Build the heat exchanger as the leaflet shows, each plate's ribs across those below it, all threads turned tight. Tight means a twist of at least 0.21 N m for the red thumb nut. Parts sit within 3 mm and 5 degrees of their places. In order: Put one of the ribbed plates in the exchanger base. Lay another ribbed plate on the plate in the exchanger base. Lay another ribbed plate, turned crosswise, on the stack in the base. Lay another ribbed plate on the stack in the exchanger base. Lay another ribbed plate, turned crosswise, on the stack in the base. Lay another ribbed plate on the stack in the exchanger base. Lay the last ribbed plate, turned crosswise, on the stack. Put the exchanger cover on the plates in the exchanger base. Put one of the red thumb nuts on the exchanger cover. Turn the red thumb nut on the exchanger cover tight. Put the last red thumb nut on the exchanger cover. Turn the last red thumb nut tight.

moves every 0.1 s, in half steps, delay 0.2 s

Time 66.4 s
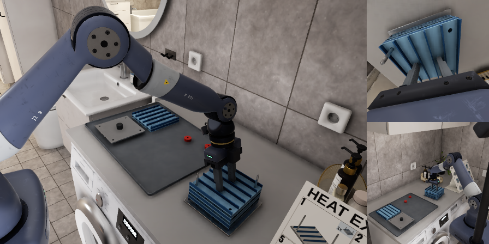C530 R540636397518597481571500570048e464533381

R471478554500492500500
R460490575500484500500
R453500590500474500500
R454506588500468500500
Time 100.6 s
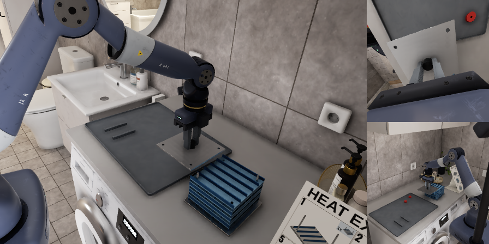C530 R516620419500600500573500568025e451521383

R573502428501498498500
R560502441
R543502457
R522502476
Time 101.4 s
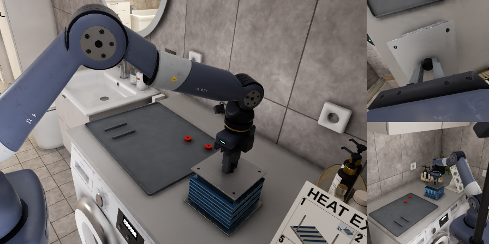C530 R540621397500600500572500570025e465531374

hold
hold
R496496501
hold
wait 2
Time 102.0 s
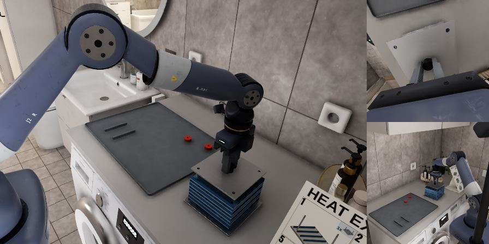C530 R540621397500600500572500570025e465531375

R500504500
R502510501
R500514500
R498514499
R498514499
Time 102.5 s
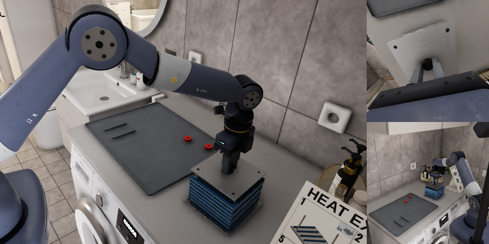C530 R540622397500600500572500570025e465532375

R498512499
R499508497
hold
hold
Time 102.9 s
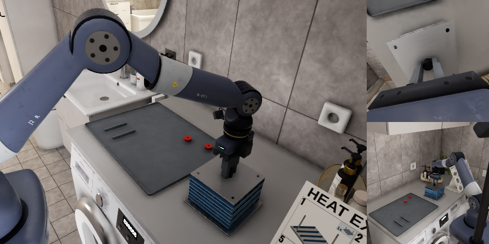C530 R540626397500600500572500570025e466533375

hold
R498500499500500500523
hold
hold
hold
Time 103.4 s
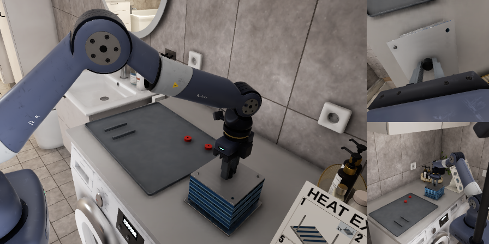C530 R540627397500600500572500570030e466533375

R499496497
R499482497
R497468501
R496466520500498500500
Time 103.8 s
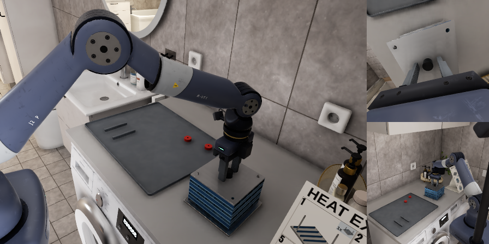C530 R540627397500600500572500570048e466533375

R496472541
R494484567499492497500
R492496587497484495500
R491506598498478493500
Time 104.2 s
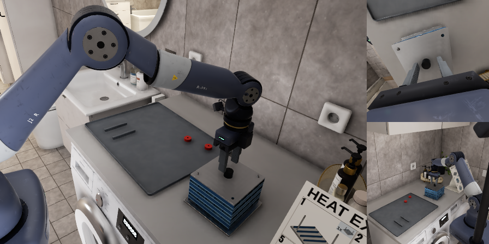C530 R540621402500600500571500570048e465532377

R491512598499476491500
R491512598499476491500
R490512600496476492500
R491516596496476492500
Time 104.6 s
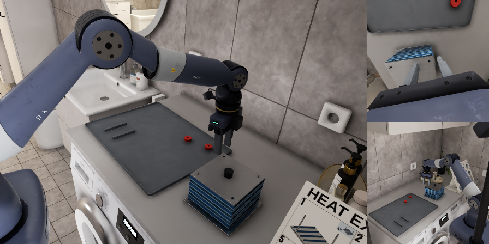C530 R538622422505600498560498580048e464536388

R491524596496474492500
R493536590496476492500
R493550584496476492500
R493560569495478494500
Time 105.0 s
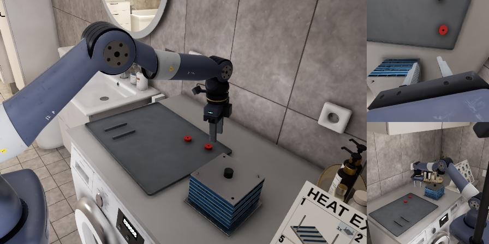C530 R536625444511599497544498590048e463544400

R495562557497482495500
R498550535499490496500
R498532520
R500516508
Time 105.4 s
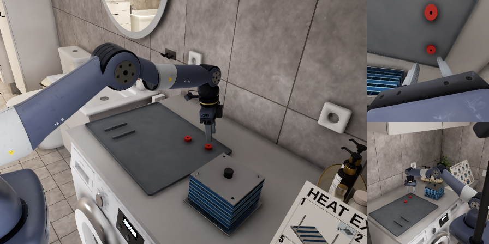C530 R535638461516599495529500596048e463559410

hold
hold
hold
hold
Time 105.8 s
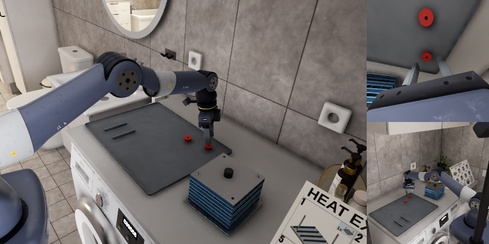C530 R535643464517598495527500596048e464563412

hold
R499498496
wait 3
R499512497
R499526497
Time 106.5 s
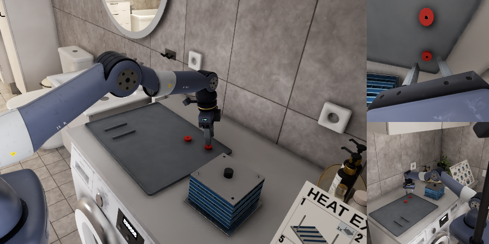C530 R535643463517598495527500596048e464563412

R497530497
R497526497
R499524497
R499520497
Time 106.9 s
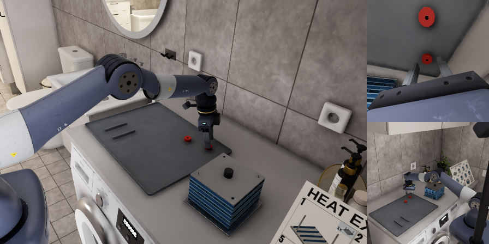C530 R535647463517598495527500596048e464565413

R499510497
hold
hold
R499498497500500500460
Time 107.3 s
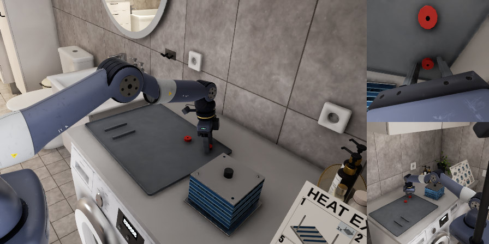C530 R535652463517598495527500596048e465567413

R499498497500500500460
R501498498500500500460
R501498498500500500464
hold
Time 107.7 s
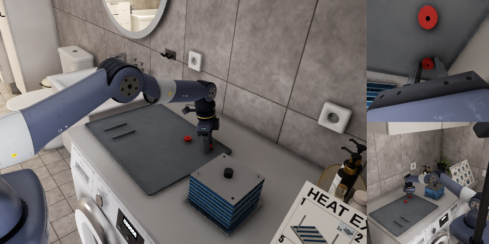C530 R535652463517598495527500596031e464567413

hold
R499496497
R499482497
R500462494
R507442479500496500500
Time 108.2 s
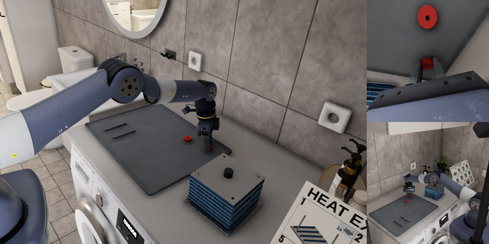C530 R535652463517598495527500596029e465567413

R515426459500492500500
R523430438502486501500
R528438425502480501500
R531448415499476502500
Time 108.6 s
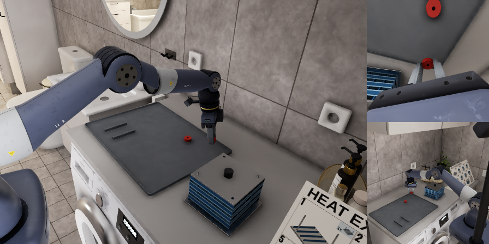C530 R537639457517598496523500597029e464559410

R534452412500476500500
R536456411500476500500
R534460410498476499500
R535466408500476500500
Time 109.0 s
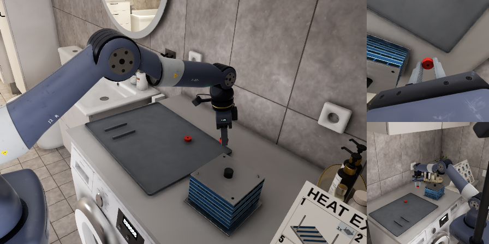C530 R545628439517598500505499600029e465546398

R535472408500476500500
R536480404500476500500
R535488406500478500500
R534498410500480500500
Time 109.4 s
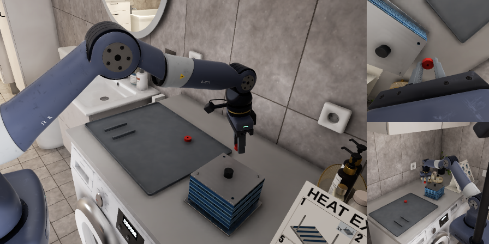C530 R553621419517598503486500599029e468541387

R530504417500484500500
R522506436500490500500
R514502460
R506500481
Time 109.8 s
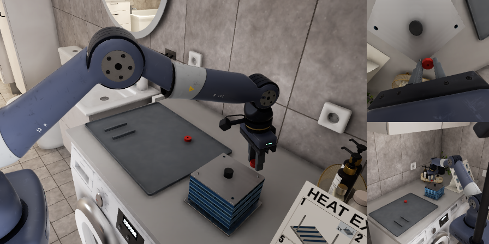C530 R560621401517598505473499596029e472541376

R500500494498500499500
hold
R498498499
hold
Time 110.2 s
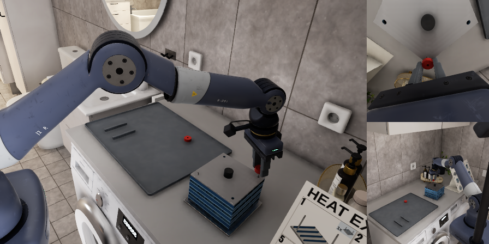C530 R562622397517599505472500596029e473542374

hold
hold
R497498501
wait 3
R496504499
R496510499
R498512499
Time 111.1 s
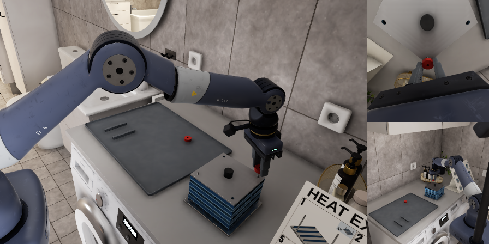C530 R562622397517599504472500596029e473542374

R499510497
R499508497
R498508499
R498506499502500501500
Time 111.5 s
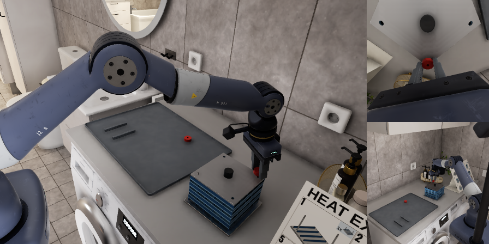C530 R561624397517599504472500596029e473542374

hold
hold
R498498499500500500500
hold
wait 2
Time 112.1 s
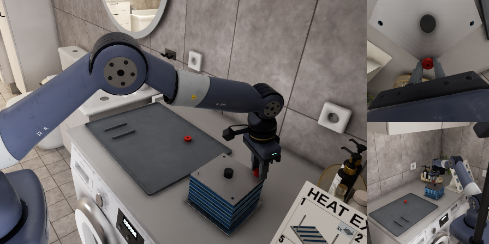C530 R561625397517598505472500596029e473543374

R498498499500500500510
hold
hold
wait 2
R499500497500500508500
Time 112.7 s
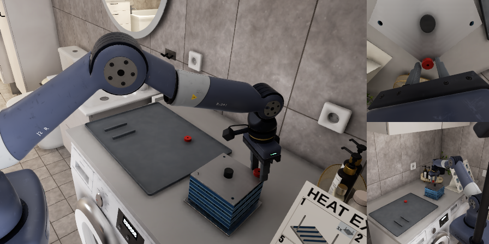C530 R561625397517599505472500596039e473543374

R498502499497500518500
R498504499493500521500
R496500499493500521500
R497498497496500513500
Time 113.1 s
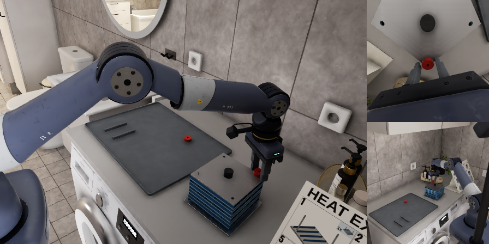C530 R561625397508600503472499596039e476547375

R499498497498500506500
hold
hold
R498498499500500500461
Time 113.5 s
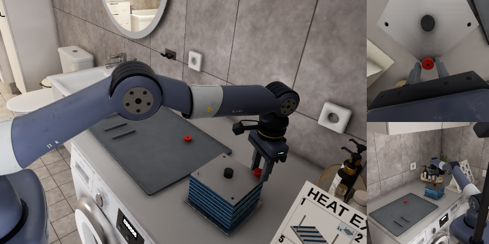C530 R561625397500600500472500596039e480557376

hold
hold
hold
R498500499501502498500
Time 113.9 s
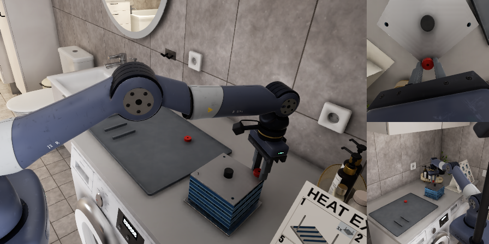C530 R561625397499600500472500596029e480557376

R498500499501532498500
R498500499500572500500
R498500499500594500500
R498500499500598500500
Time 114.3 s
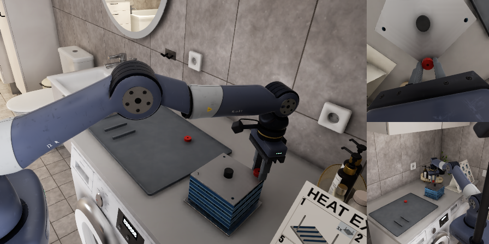C530 R561625397500600500489500599029e480556376

R498500499498596499500
R498500499498598499500
R498500499500596500500
R498500499500598500500
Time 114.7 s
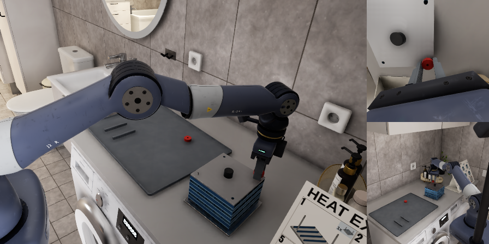C530 R561625397500600500551499586029e480556376

R497502501497598501500
R497502501497598501500
R497502501500598500500
R499502502500596500500
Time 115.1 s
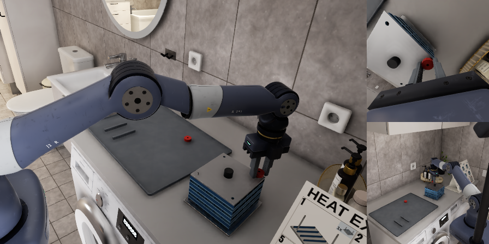C530 R561625397500600500598500520029e480556376

R499502502500596500500
R499502502500596500500
R500502500500598500500
R500502500498594499500
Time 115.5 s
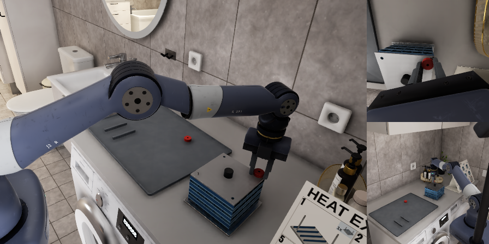C530 R561625397500600500586500450029e480556376

R500502500498566499500
hold
R500502500500504500500
hold
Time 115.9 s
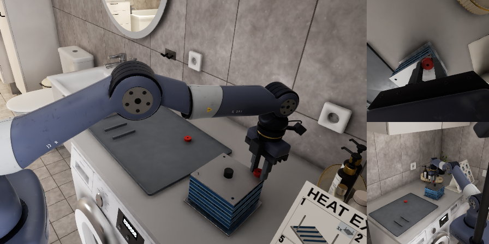C530 R561625397500600500546500411029e480557376

R498498499
hold
hold
hold
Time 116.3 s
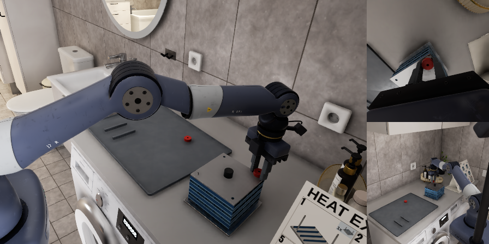C530 R561625397499600500546500411029e480556376

R498498499500500500510
hold
hold
hold
hold
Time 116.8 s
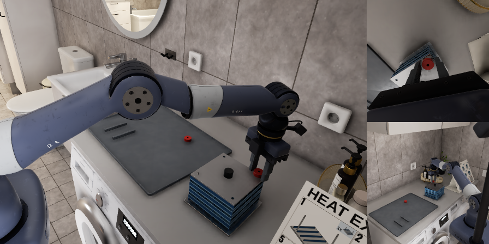C530 R561625397499600500546501411039e480556376

R501500498501470498500
R500502500501426498500
R498502499500400500500
R498500499502394501500
R498498499502390501500
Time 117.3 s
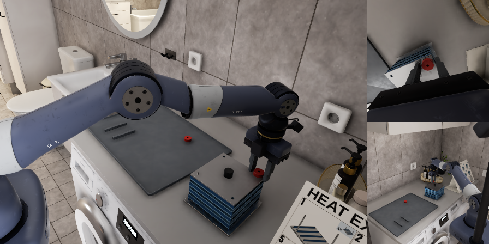C530 R561626397500600500568500426039e480556376

R499498497500394500500
R498498499500390500500
R498498499502392501500
R498498499502392501500
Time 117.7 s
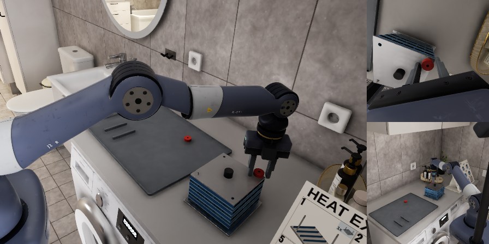C530 R561626397500600500600500498039e480557376

R499498497502394501500
R498498499502392501500
R498500499501390498500
R498500499501390498500
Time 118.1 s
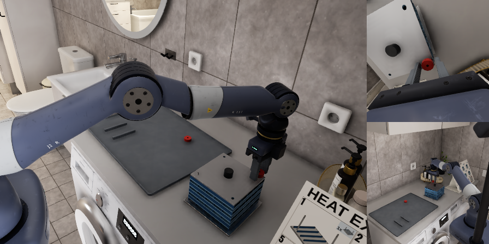C530 R561626397500600500576500565039e480557376

R498498499502392501500
R498498499502392501500
R499498497500390500500
R497498497500392500500
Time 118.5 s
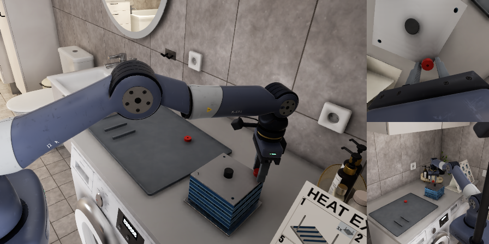C530 R561626397500600501495499600039e480557376

R496500499500390500500
R498498499500394500500
R498498499502390501500
R498498499502392501500
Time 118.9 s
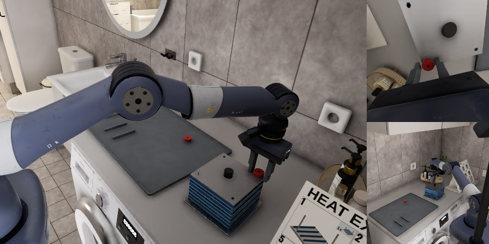C530 R561626397500600500423500564039e480556376

R498498499501392498500
R498498499501392498500
R498498499502392501500
R499498497502394501500
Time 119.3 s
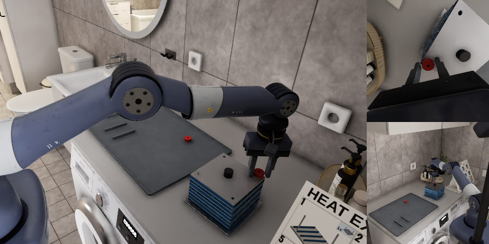C530 R561626397500600500401500487039e480556376

R499498497500392500500
R498498499501390498500
R497500501500390500500
R498498499500420500500
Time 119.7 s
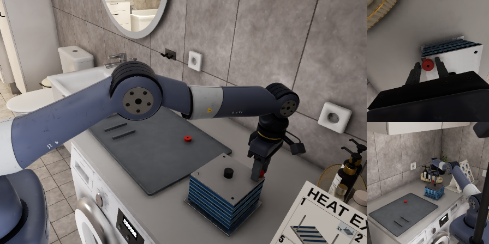C530 R561626397500600500441500419039e480557376

R498498499502464501500
hold
R499498497500500500500
R499500497500500500461
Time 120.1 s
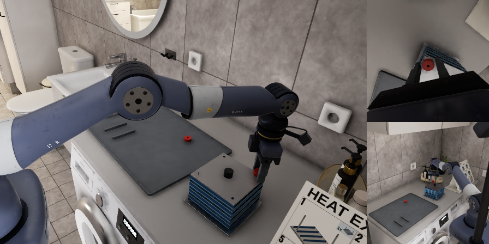C530 R561626397500600500495500400039e480557376

hold
R498498499
hold
hold
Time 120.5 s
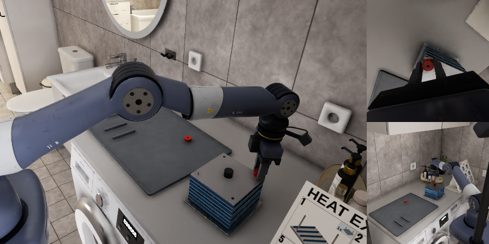C530 R561626397499600501495501400029e480557376

R498498499500528500500
R498498499498572499500
R498498499498602499500
R498498499498606499500
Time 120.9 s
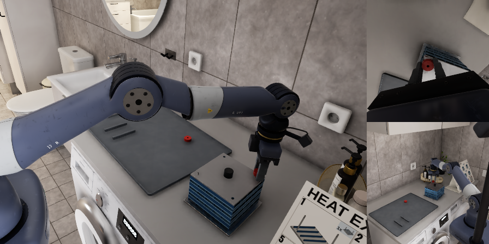C530 R561626397499600501487500401029e480557376

R498498499498610499500
R498498499498608499500
R498498499497608501500
R498498499497608501500
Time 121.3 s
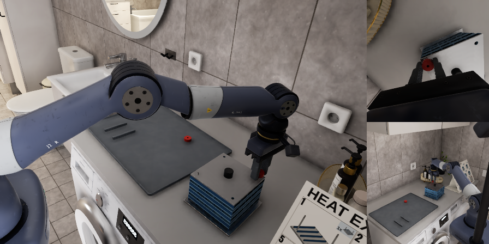C530 R561626397500600501420501440029e480556376

R498498499498610499500
R500498500500610500500
R500498500500610500500
R500498500498606499500
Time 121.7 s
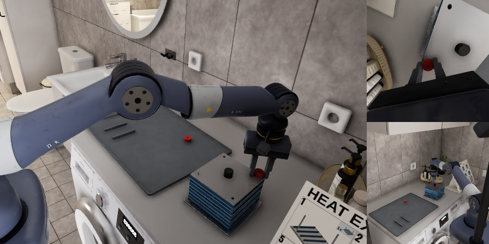C530 R561626397500600500404500528029e480556376

R500498500498608499500
R500498500500608500500
R500498500499608497500
R500498500499606497500
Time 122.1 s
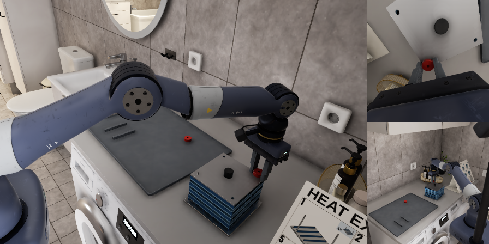C530 R561626397499600500455499589029e480557376

R500498500498608499500
R501498498498608499500
R501498498498606499500
R501498498498608499500
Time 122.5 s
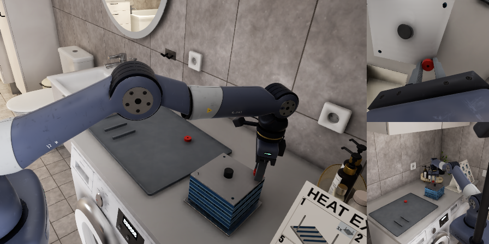C530 R561626397499600500534500594029e480557376

R501498498498608499500
R501498498498610499500
R501498498498610499500
R499498497498610499500
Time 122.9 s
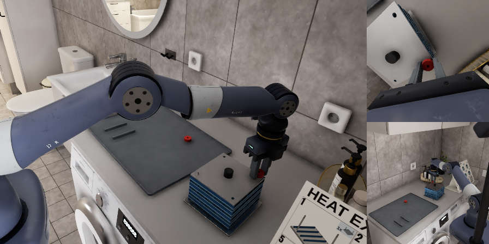C530 R561626397500600501592500539029e480557376

R499498497498608499500
R499498497497608501500
R499498497497608501500
R499498497498606499500
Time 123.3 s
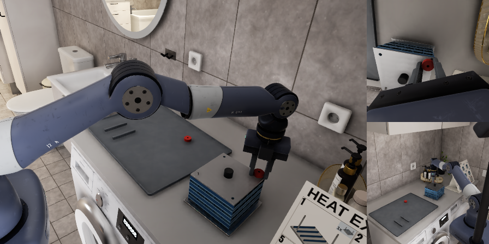C530 R561626397500600501595500469029e480556376

R499498497500582500500
R499498497500538500500
hold
hold
